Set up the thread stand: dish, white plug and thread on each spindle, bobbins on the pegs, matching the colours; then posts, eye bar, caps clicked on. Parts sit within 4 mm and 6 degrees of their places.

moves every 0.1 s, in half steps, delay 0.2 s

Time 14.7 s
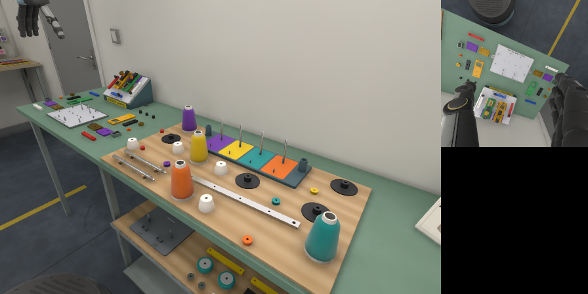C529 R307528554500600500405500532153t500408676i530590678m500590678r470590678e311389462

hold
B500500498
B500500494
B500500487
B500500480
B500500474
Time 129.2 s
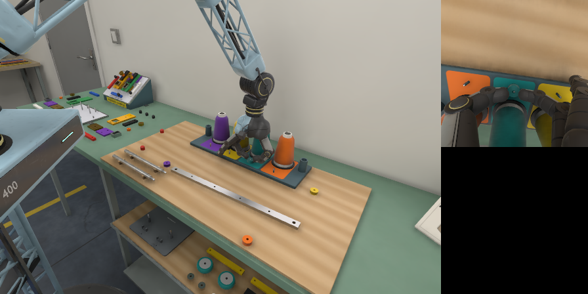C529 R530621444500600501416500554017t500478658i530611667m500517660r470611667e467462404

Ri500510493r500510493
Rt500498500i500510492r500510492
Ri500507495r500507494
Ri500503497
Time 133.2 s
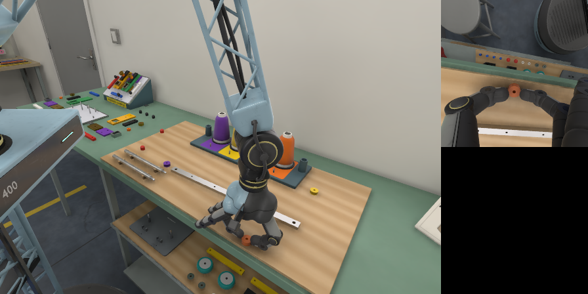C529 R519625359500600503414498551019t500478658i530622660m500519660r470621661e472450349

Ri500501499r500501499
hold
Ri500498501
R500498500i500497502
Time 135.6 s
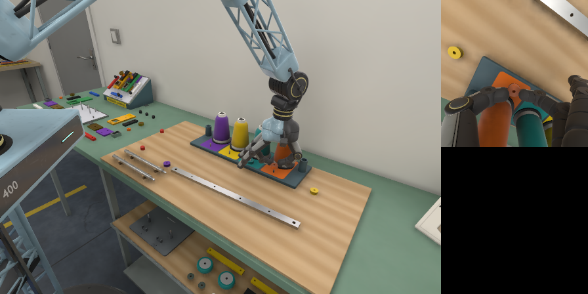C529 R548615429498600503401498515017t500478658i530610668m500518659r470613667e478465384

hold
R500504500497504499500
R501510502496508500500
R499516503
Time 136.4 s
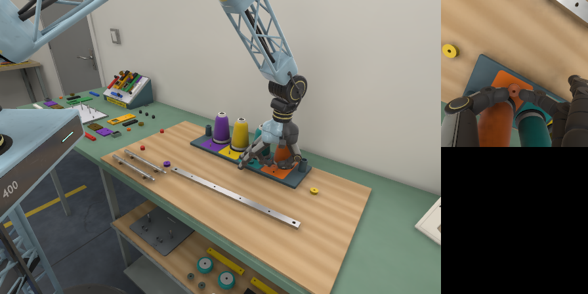C529 R548618430499600502402498518017t500478658i530610668m500518659r470613667e479467386

Rt500498500m500502500r500498502
Rt500496500i500507495m500505500r500506496
Ri500510493r500508493
Ri500510493r500506495
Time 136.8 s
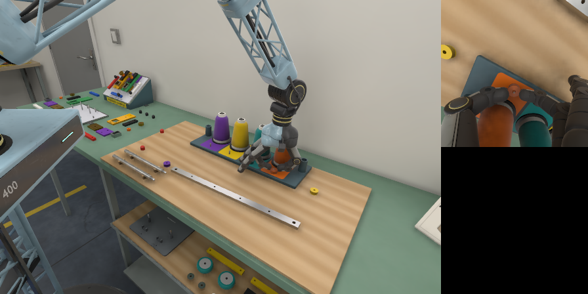C529 R548621429499600502402498518018t500477658i530610668m500519659r470613667e480469387

Ri500508494r500505496
Ri500505496r500505496
Rm500501500r500505496
R502498499i500501499r500505495
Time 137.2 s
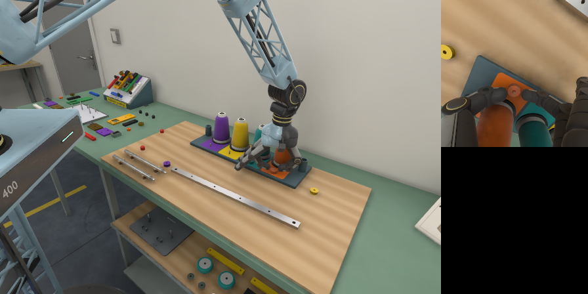C529 R548621429499600502402498518026t500474657i530622660m500523660r470616664e480469387

R516488488500498500500r500505496
R534478472500496500500r500505496
R558474453500492500500
R572478441502490499500r500503497
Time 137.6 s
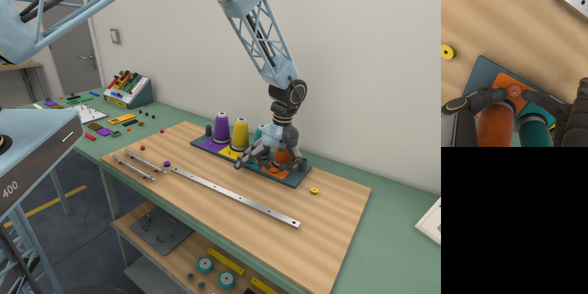C529 R549620429499600502402498518027t500474658i530624657m500524660r470620661e480469386

R580486436503488501500r500501499
R580494436503488501500e531534455
R574508440502490499500
R563522449502492499500
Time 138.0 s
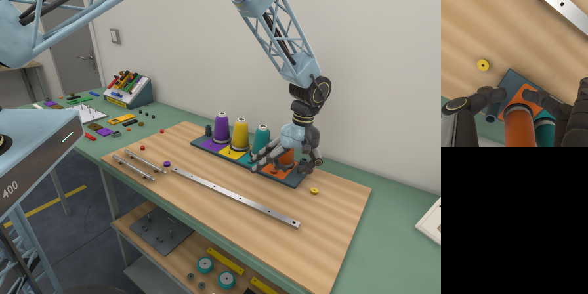C529 R563615418498600502401498511027t500474658i530624657m500524660r470625657e485472376

R540532466500494500500
R520534483
R504520500
R501506502501500497500
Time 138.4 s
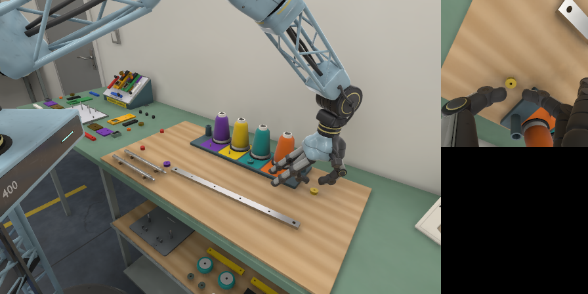C529 R576619407497600503400497505027t500474658i530624657m500524660r470625657e491481370

R500500500
hold
R498502501t500502500m500499500
R498512501t500501500r500499501
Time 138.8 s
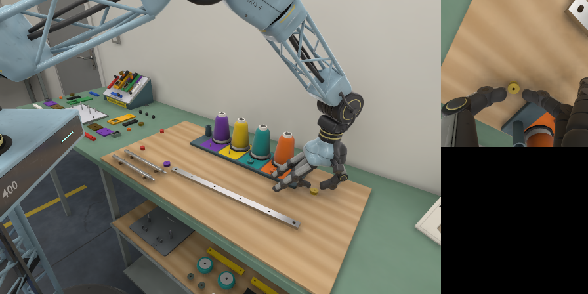C529 R576622407498600503400498504027t500474658i530624657m500524660r470625657e492483370

R498522501t500502499i500496503m500497499r500495504
R499518503498500501500t500502500i500500499m500498500r500499500
R501506502t500501500i500499501r500499501
Rt500501500i500496504m500498500r500496503
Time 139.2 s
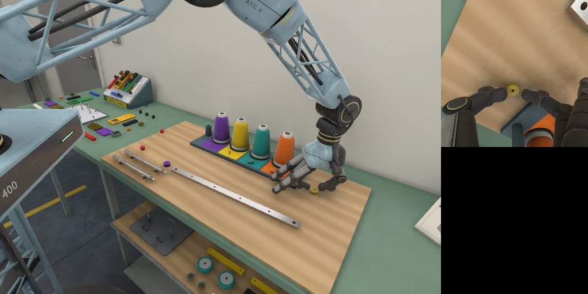C529 R576624407498600503400498504025t500475657i530623658m500523659r470623658e493484370

Rt500501500r500494505
Ri500502498m500500501r500503498
Rt500504501m500497501
Rm500496501
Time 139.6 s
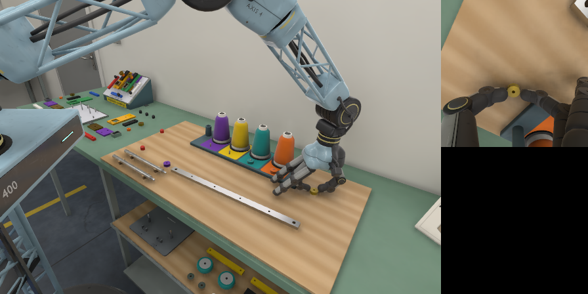C529 R576625407498600503400498504021t500476657i530620661m500521659r470619661e493485371

Rt500504500m500495500
Rt500501499i500500501m500498498
Ri500494505m500497497r500498502
Ri500493506r500496503
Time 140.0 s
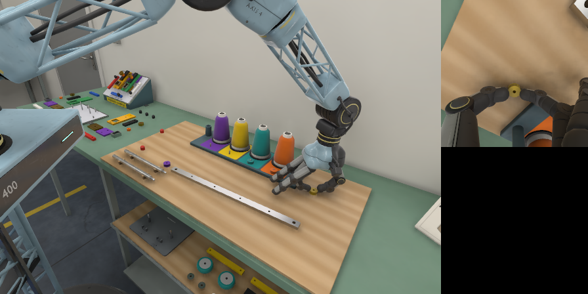C529 R576625407498600503400498504018t500478659i530624657m500519661r470623658e493485371

Ri500495504m500498499r500495504
hold
hold
R499498498i500503498r500502498
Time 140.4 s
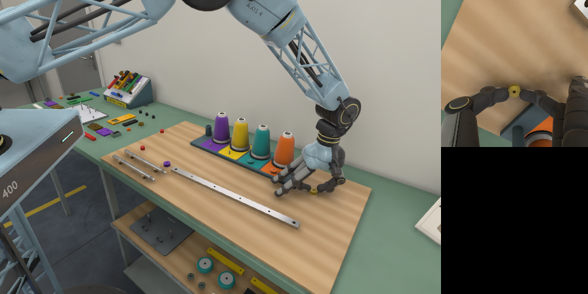C529 R576625407498600503400498504018t500478658i530615665m500519660r470617664e493485371

R500490500
R497466502
R493438507t500501499i500501499m500498499r500504497
R479414515t500501500m500498500
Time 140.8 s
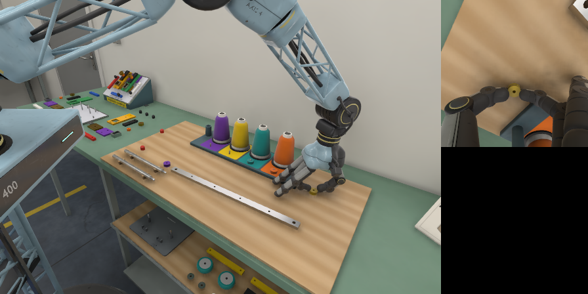C529 R576624407498600503400498504017t500478658i530616665m500518659r470612667e493484371

R463408528500502500500t500501500
R459428532500504500500t500502500i500508493m500499501r500512490
R475466520t500505500i500508493m500496501
R493496504
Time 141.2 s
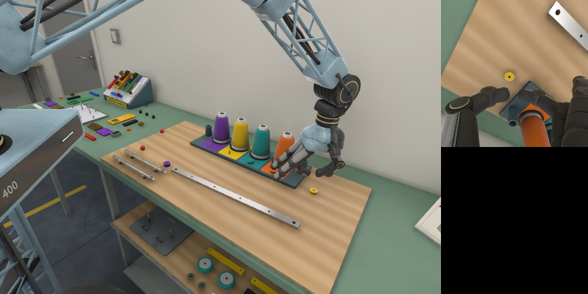C529 R572609410499600503400499505014t500479657i530617664m500516659r470614666e487473370

Rt500504500m500495500
Rt500504500m500495500
Rm500495500
R500500500t500504500m500496500
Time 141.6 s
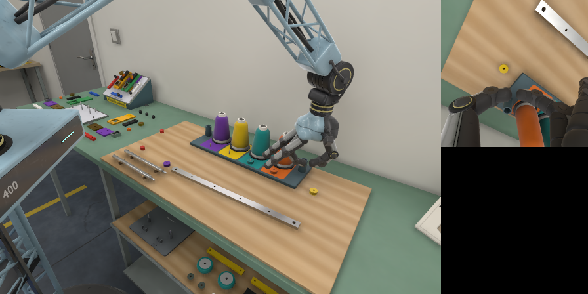C529 R569605413499600503400498506006t500483657i530624657m500512660r470624658e484469371

Rt500500501m500503500
R506496494t500496500m500508500
R515494486t500492500m500511500
R526512477500498500500t500490500m500511500
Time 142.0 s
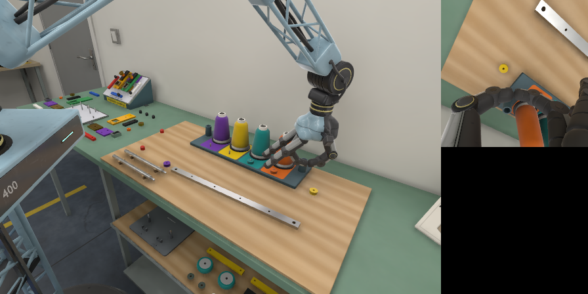C529 R569605413498600503400498506000t500486658i530624657m500509660r470624657e484469371

R532540471503496501500t500491500m500509500
R527564476
R517574485
R507562496t500498500
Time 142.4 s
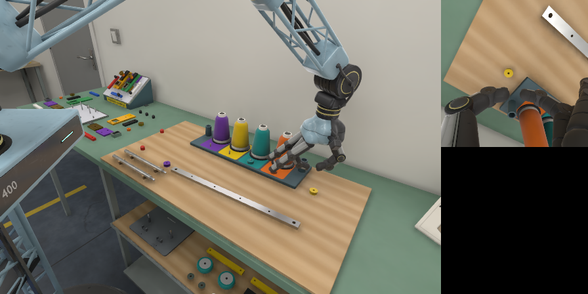C529 R574608409498600503400498505021t500477658i530624657m500521660r470625657e487473369

R502546499
R502524499
R499510498
hold
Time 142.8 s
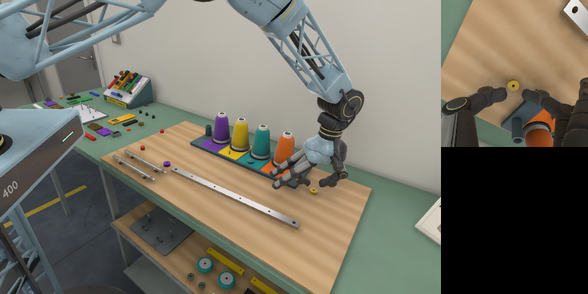C529 R576621407498600504400498505027t500474658i530624657m500524660r470625657e492482368

hold
hold
R500512500497498499500t500501500m500499500
R498522501
R499520503t500503500i500495504m500497499r500497502
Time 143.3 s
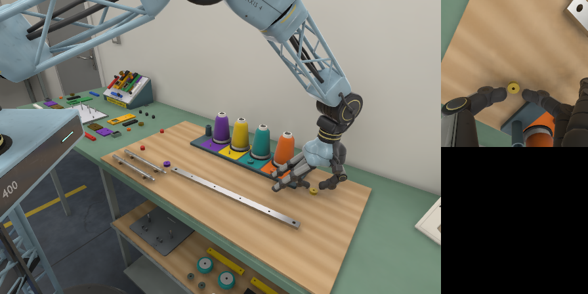C529 R576622407498600504400498505027t500474658i530624657m500524660r470625657e492483368

Rt500503500i500501500m500497500r500500499
Rt500504500m500495500
R499500498t500504500
Rm500495500
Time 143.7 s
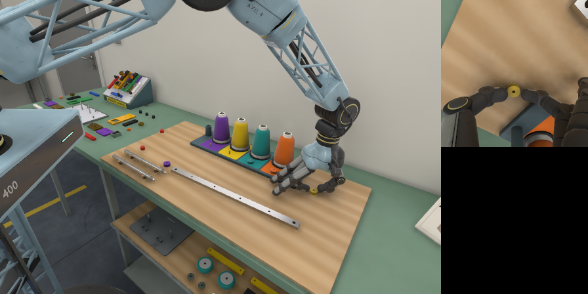C529 R576625407498600503400498504022t500476658i530622659m500522660r470620661e493485369

Rt500498500m500499500
Rt500500499i500497503m500497498r500504497
Ri500494505r500501499
Rt500502499i500493506m500497499r500499501
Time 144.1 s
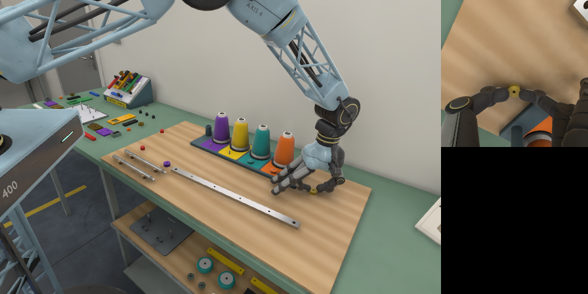C529 R576625407498600503400498504017t500478658i530625657m500518660r470620661e493485369

Ri500493506r500497502
Ri500493506r500496503
Ri500495503
Ri500499500r500495504
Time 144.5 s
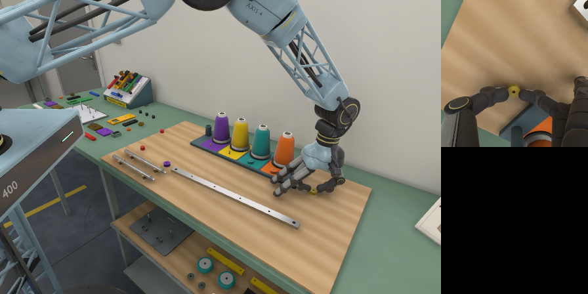C529 R576625407498600503400498504017t500478657i530617663m500517659r470618662e493485369

R500498500i500502498r500495504
R498490501
R494468506r500499500
R486444511500502500500
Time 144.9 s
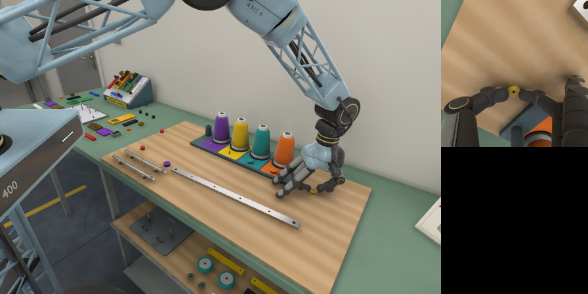C529 R576625407498600503400498504017t500478658i530610668m500517660r470613666e493485369

R466430528500504500500r500499500e467438518
R443432545498504501500
R428442559498506501500
R420454561498508501500
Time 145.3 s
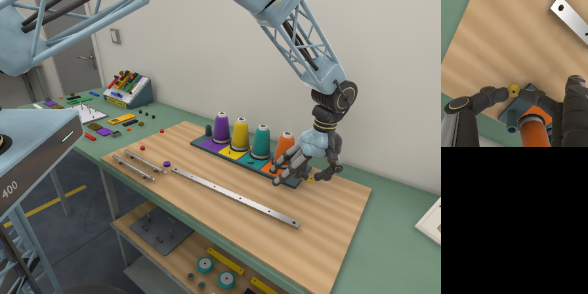C529 R571614411499600503400498506017t500478658i530611668m500517660r470612667e489477370

R417468563498508501500
R414474567499508503500
R414480570501508502500
R414482567501508502500
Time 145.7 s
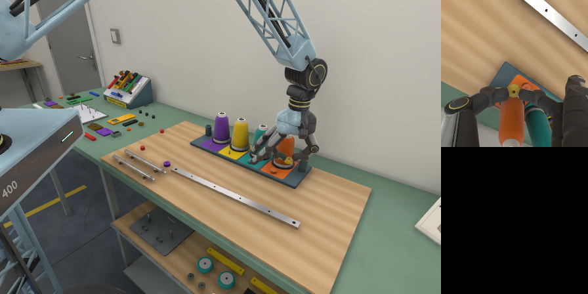C529 R555605424499600502401499511017t500478658i530611668m500517660r470611667e479463378

R414482567498506501500
R414484567498506501500e451468547
R413488568498508501500
R413494568501508502500
